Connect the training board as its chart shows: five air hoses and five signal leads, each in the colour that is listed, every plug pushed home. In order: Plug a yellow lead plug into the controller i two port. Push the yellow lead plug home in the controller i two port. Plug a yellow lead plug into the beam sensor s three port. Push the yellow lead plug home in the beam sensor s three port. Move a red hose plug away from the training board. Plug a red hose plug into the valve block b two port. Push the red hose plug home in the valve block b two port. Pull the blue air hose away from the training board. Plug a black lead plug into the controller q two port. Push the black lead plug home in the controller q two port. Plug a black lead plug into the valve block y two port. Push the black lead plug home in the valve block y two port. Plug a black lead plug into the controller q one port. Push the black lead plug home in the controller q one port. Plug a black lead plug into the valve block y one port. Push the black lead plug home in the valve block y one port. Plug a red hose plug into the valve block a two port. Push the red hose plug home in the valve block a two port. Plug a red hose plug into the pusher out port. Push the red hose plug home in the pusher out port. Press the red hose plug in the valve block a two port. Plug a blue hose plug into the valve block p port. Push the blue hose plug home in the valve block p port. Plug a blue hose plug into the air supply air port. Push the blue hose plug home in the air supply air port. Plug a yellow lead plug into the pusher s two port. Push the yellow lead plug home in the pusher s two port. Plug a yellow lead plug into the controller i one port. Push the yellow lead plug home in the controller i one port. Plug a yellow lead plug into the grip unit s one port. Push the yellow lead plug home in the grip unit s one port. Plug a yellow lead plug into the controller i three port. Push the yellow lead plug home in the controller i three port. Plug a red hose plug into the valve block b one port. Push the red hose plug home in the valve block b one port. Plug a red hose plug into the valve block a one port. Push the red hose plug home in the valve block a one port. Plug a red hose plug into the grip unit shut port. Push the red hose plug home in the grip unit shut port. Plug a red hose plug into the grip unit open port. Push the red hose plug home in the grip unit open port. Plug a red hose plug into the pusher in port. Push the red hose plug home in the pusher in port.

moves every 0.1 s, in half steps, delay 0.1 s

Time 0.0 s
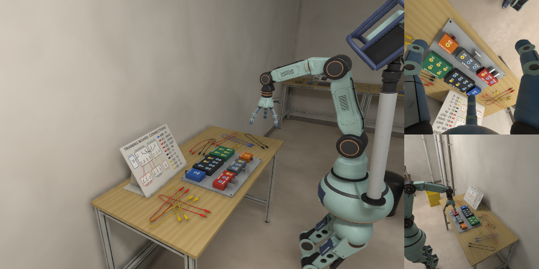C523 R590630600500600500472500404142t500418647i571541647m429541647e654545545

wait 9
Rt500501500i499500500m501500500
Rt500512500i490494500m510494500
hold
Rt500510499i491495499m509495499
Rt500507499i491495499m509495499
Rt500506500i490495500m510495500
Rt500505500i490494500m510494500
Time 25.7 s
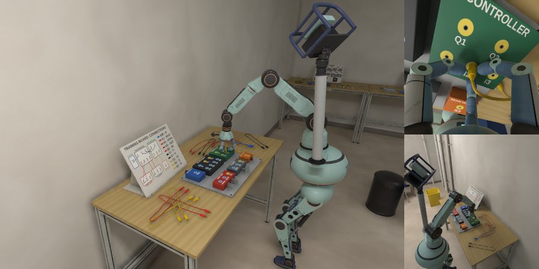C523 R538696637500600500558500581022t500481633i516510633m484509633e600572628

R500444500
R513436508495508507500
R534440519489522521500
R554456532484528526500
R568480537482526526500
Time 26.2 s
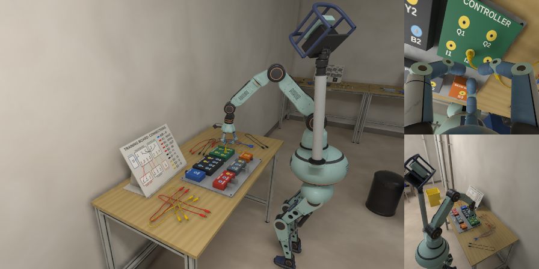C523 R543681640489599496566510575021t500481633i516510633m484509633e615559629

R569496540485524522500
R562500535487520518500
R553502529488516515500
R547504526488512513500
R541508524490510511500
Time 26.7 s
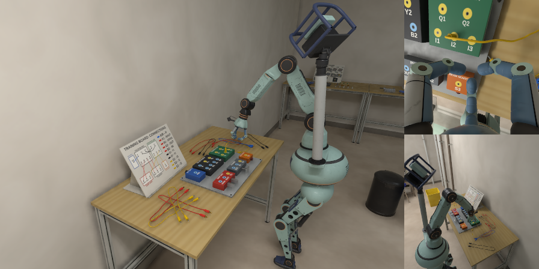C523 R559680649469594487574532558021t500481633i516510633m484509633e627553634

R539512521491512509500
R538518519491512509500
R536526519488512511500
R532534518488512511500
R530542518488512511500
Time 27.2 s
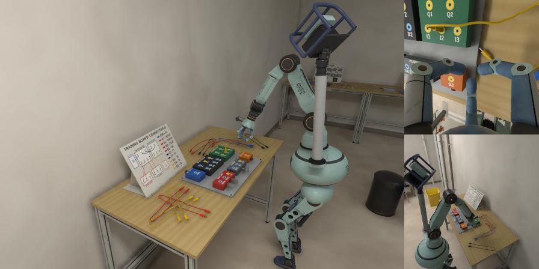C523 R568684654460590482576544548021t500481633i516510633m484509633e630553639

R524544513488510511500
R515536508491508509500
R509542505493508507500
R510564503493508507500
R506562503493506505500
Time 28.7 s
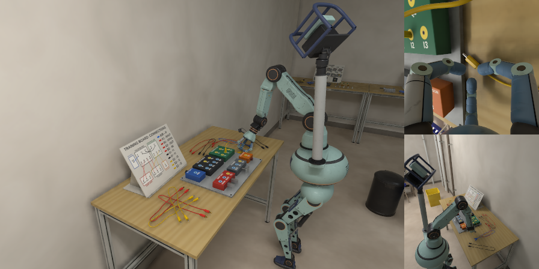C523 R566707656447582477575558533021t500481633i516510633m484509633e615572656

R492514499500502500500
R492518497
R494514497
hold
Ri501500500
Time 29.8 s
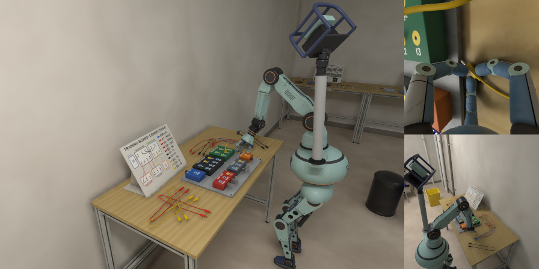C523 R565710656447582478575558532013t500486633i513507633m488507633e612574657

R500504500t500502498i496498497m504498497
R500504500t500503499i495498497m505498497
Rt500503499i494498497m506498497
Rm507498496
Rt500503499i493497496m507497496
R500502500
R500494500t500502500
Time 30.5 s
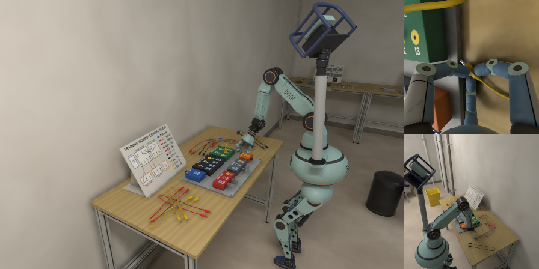C523 R565711656447582478575558532010t500488630i513506632m488506632e612575657

R498484500
R500470500i492498495m508498495
R500458500
R500450500
R500450500
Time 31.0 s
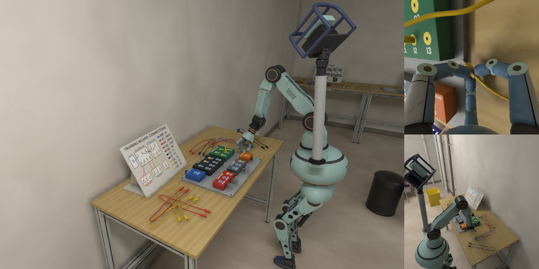C523 R565705656447582478575558532009t500489630i513506632m488505632e616570654

R500460500
R500474500
R498486500t500500501
hold
R500500500m509499494
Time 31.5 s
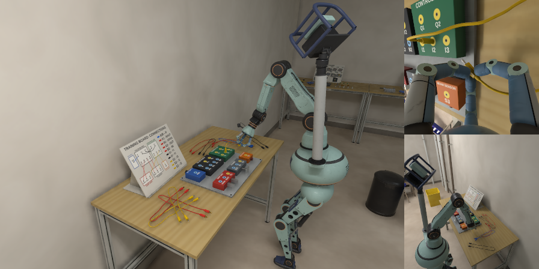C523 R565695656447582478575558532009t500489630i513506632m488505632e621563650

Ri491499495
R500498500t500501500i490498494m510498493
R500482500502498498500t500503498i487496491m513496490
R500466500505496495500
R500464498505492491500
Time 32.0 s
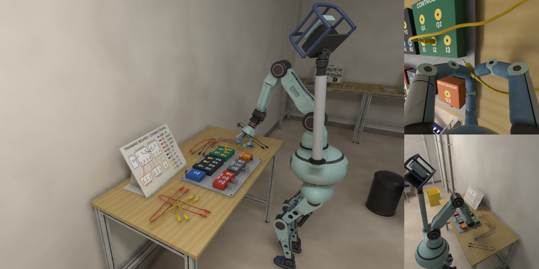C523 R565693656448583478575556533009t500490630i513506632m488505632e623560647

R499468496508490487500t500502499i486496490m514496490
R499474496510490485500t500502500
R497476494512490485500m515496489
R499480494510490485500i485496489
R499482492510490485500
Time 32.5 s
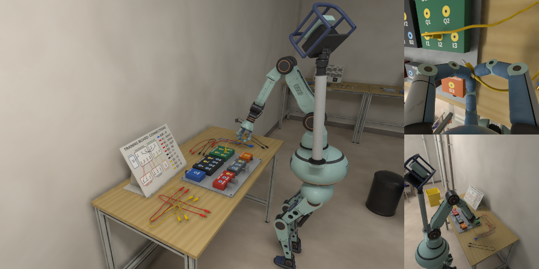C523 R565685654460590482578544545008t500490629i513506632m488505632e627554640

R499484492510490483500
R501484490510490483500m515497489
R502486488510490483500t500501501i486496490
R502486488510490483500
R500488486513490482500t500500501i486497490
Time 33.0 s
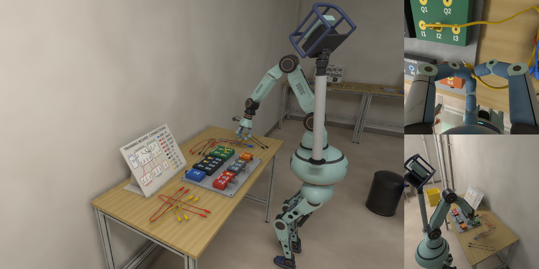C523 R566681652476596487579527555008t500490630i513506632m488506632e628552634

R500488484515488480500m514497490
R501488478517488476500
R501490474520486472500t500499502
R504494470522484471500
R504496468522484469500
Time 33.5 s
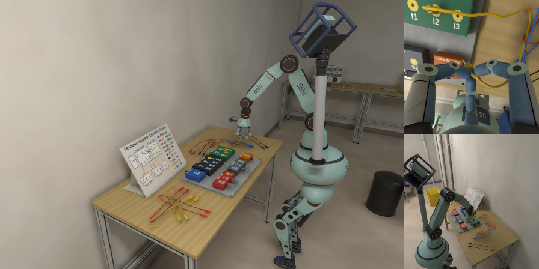C523 R567678647498600502574500567009t500490630i513506632m488506632e624553628

R503498466524486469500
R503502464527484467500m514498490
R505502460526484469500t500499501
R506502458528484471500
R506500456528482473500
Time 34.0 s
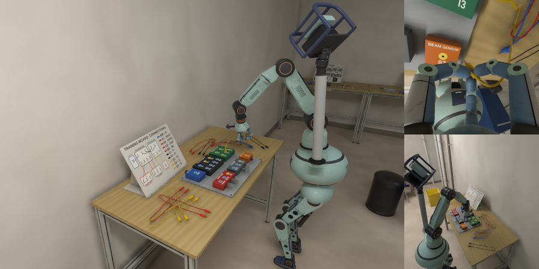C523 R568678638524593527559464572009t500489631i513506632m488506632e614558619

R508502455530482474500m514497489
R508510457529480476500i485497489m515497489
R508518459529478480500t500501501
R506520473522484487500
R504522484515490492500t500501500
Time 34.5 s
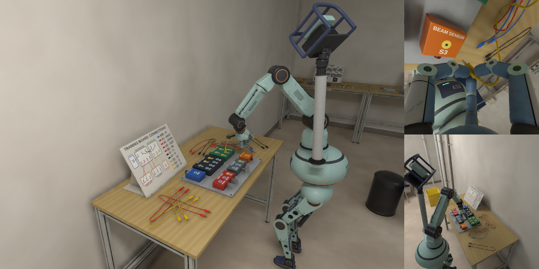C523 R570679628534578553537437568010t500489631i513506632m489506632e605565608

R503542490511490493500
R503560492513488494500m514497489
R501546494508490497500t500500501i486497490m514497490
hold
hold
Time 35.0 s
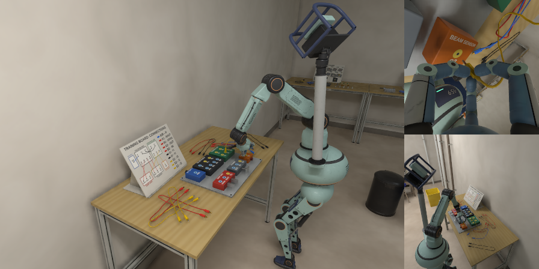C523 R571690625533568565527427563010t500489631i513506632m488506632e597575601

hold
Ri486498490
hold
R500504500
R500508502500500502500
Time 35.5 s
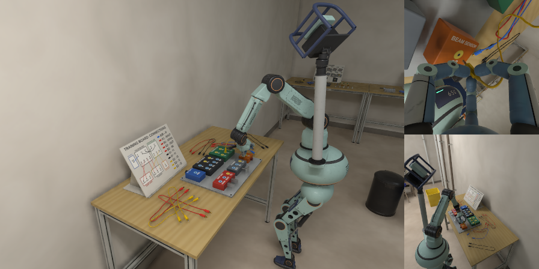C523 R571690625532569565527427563010t500489631i513506632m488506632e597575601

R498510502499500504500
R500508500499500504500
R500508500
R500508500500500502500
R500508500m514498490
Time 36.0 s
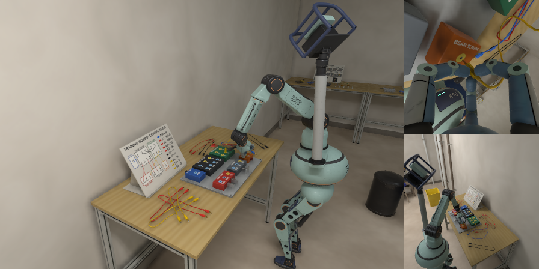C523 R571692625531570565529428563010t500489631i513506632m488506632e596576601

R500508500
hold
hold
Rt500499501
hold
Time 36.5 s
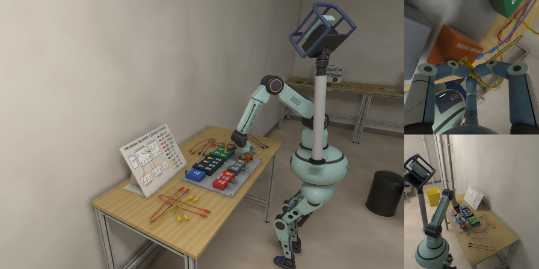C523 R571694625530570565529428564010t500489631i513506632m488506632e596576601

R500500500498500500500t500500501i484497489m515497489
R500500500487500504500t500505497i479494483m520494483
R500500500472500512500t500508496i478493481m522492481
R500502500474500513500t500511491i482491485m518490485
R500508500t500508493i483491486
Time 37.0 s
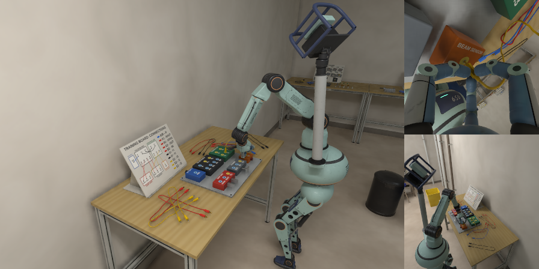C523 R571694625526579555533439572009t500490631i512506632m488506632e600571605

R498510498t500507494m517491485
R498512498t500505497i482491485m518491484
Ri481491484m519491483
Rt500503499i480491483m520490482
Rt500503500
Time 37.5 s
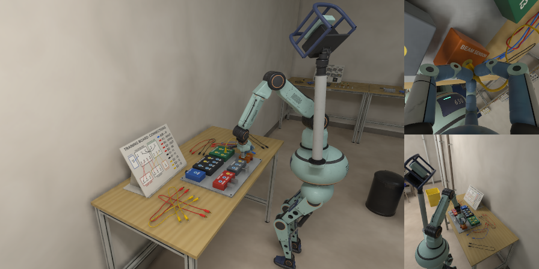C523 R571695625525581553533441573006t500493626i513506632m488506632e599572605

Rt500503501m521491482
Rt500502501i481492485m519492484
Rt500501501i491496494m510496494
Rt500499500i500499500m499500500
Rt500497500i502501500m498501500
Rt500495501i504502500m496502500
Rt500496500
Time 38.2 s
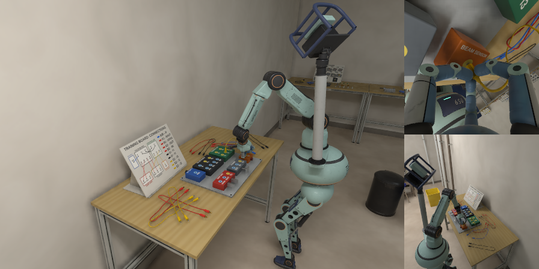C523 R571696625525581553533441574009t500492627i514506632m486506632e599572605

Rt500497500m497502500
Rt500495503i501501500
Rt500494504i500501500m499502500
Rt500495504
R500498500t500496503
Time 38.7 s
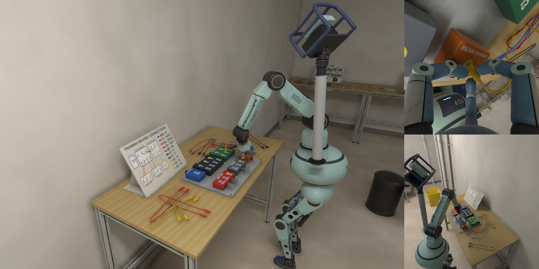C523 R571696625525581553533441573019t500485629i516508632m483508632e599572605

R500498500496500501500
R500500500491500505500t500497502
R502500502481500509500
R503498504470500514500
R503496506463500517500i500501501
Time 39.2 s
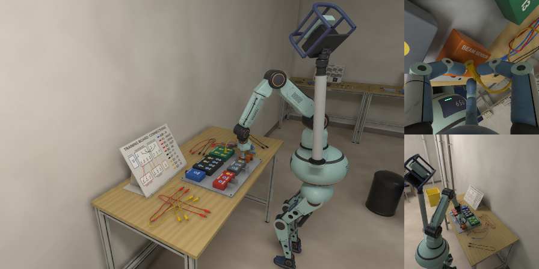C523 R571696625521587545536451579022t500481633i516509632m483509632e604567610

R503496506461502519500
R503498504459502519500
R503498504459500517500
R501498504466500516500
R501498504472500514500
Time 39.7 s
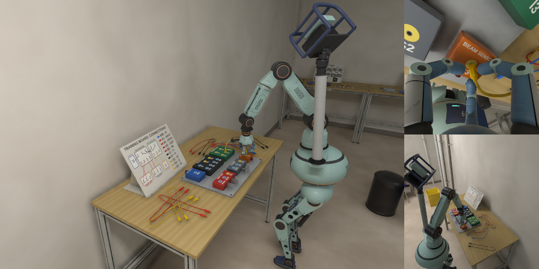C523 R571695625506599511541488590022t500480633i516510633m483509632e614559621

R500498502483500508500
R500498502494500503500
hold
hold
Rt500503500i498498500m502499500
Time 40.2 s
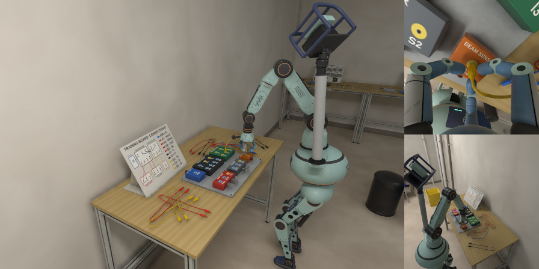C523 R571695626500600500542500591022t500480633i516510633m483509632e615558623

Rt500505500i495497500m504498500
Rt500505500m504498500
Rt500505500i495497500m504498500
Rt500504500i496497500m504498500
Rt500504500i497498499m504498500
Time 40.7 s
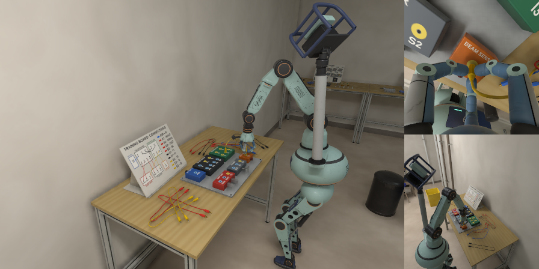C523 R571695626500600500542499591010t500487633i511506634m488507633e615558623

Rt500502498i495497496m504498497
Rt500507494i489494491m510494492
R500502500i488493490m511494491
R500502500i490494492m509495493
R502504500
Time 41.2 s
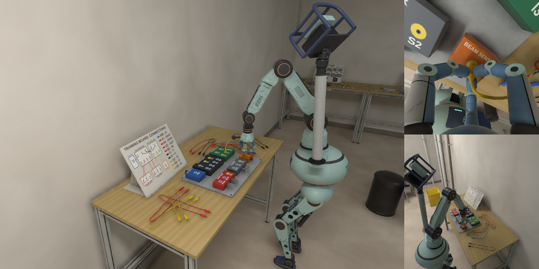C523 R571695626500600500542499591008t500488632i510506632m489506632e615558623

R502510500
R500516500t500507495i489494491m510494492
R500518500t500509494i486492489m513493490
R500520500t500511493i483490487m516491488
R502518500t500513491i481489484m519489485
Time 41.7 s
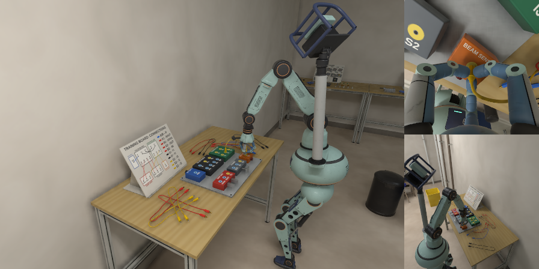C523 R571697626500600500542500591008t500488631i510506631m489506631e614559623

Ri480488483m519489484
R502508498t500514490i480488482
R502504498
R502500498
R502496498
Rt500513490i481489483
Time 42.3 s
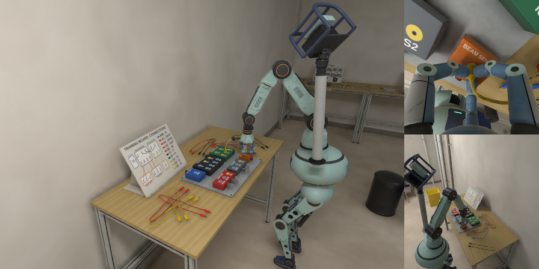C523 R571697626500600500542500591008t500489631i510506631m489506631e614559623

R502496500t500513491i481489483m518490485
Rt500512491i482489484m517490485
Rm516491486
Rt500510493i484491487m515492488
R500498498t500505497i492496495m507496495
R500500500t500499500i500501500m500500501
Rt500497500i502501500m498501500
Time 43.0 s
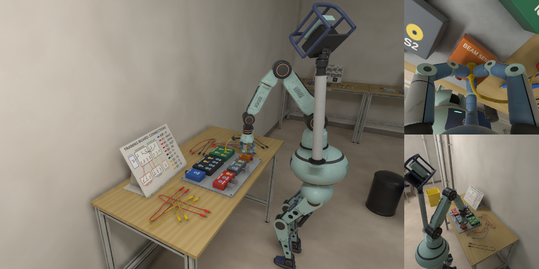C523 R571697626500600500542499591008t500488631i510506632m489506631e614559623

Rt500495500i504502500m496502500
R500494500t500494500i506503500m495503500
R500482500m495503501
R500462500500502502500t500498501m498502501
R497442504497506504500i501501500
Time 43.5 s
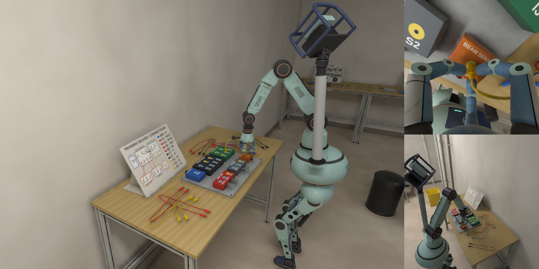C523 R571694626500600500542500591021t500481632i516509632m483509632e617556623

R484434526494516511500
R466440558491530521500
R450460586487536522500
R445486597487530520500
R440500601489526519500
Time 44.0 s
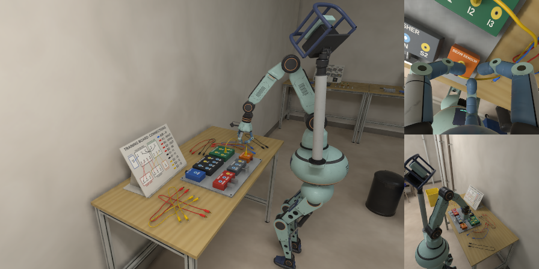C523 R564680637487599495558512581022t500481633i516510632m484510633e626551627

R438502605489526519500
R438502603488524517500
R438502601488522517500
R440508601488522517500
R440516601486524516500
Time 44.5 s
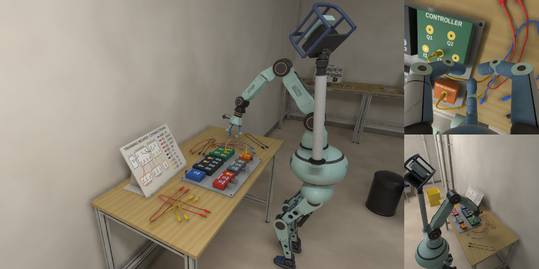C523 R545681667468594488572533561022t500481633i516510632m484510633e618562645

R443532595484526516500
R443548591481526518500
R458550569484522516500
R476546543488516511500
R485556524491514509500
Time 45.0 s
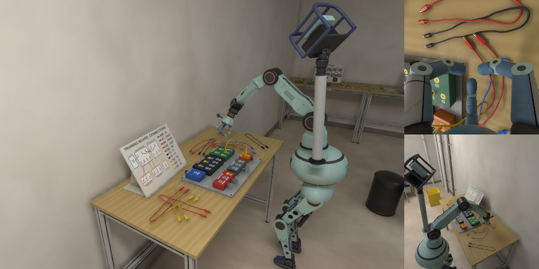C523 R532690690453586482577551538022t500481633i516510632m484510633e610579660

R490576517488516511500
R492564511491512509500
R497530504
hold
hold
